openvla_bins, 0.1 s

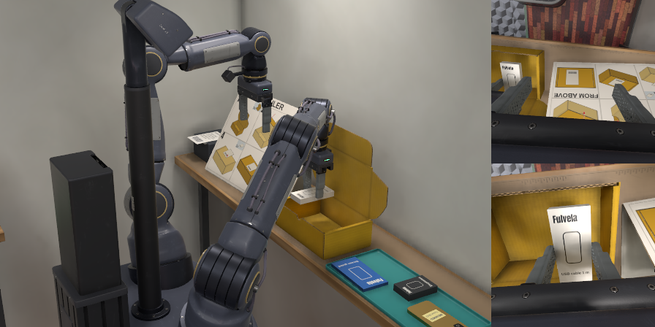R 183 71 2001, 0 93 38, -49 -33 81, 48. L 25 -115 2031, 0 93 38, -50 -32 80, 110. Base. Camera 939, -1 -93 -38

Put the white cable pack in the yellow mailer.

128 139 133 128 128 128 90 128 128 128 128 128 128 255 128 128 128
